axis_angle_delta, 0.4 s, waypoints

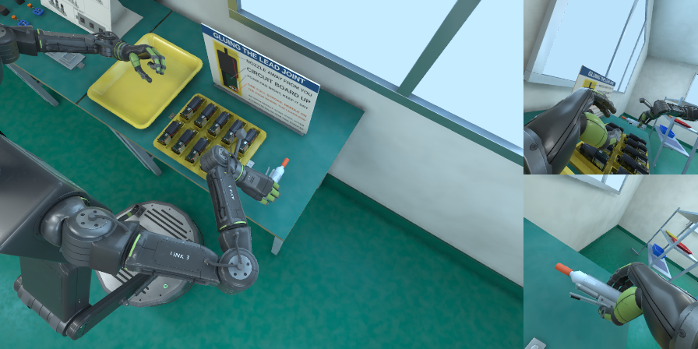R 417 -422 872, 19 -13 -97, 9 -98 15, 40, tips 16 19 124, 21 74 125, 4 74 125, -12 73 122, -27 71 109. L 505 70 990, -41 -87 -26, -73 49 -48, 30, tips 15 -24 124, 24 -69 125, 6 -70 126, -10 -40 66, -21 -39 60. Base. Camera 145 -580 1797, 30 20 -93, 55 -84 0

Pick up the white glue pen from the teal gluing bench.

right position: 0.4 5.4 3.4; rotation: 0.73 0.32 0.60 24.0; gripper: 2.5; thumb: 0.0 2.6 -0.7; index: 0.0 -1.5 -0.3; middle: 0.0 -0.7 -0.2; ring: 0.0 -0.3 -0.1; little: 0.0 -0.1 0.0
left position: -0.4 -2.6 -0.3; rotation: -0.72 0.60 0.35 0.1; gripper: 3.0; thumb: 0.0 0.0 0.0; index: 0.0 0.0 0.0; middle: 0.0 0.0 -0.1; ring: 0.0 0.0 0.0; little: 0.0 0.0 0.0
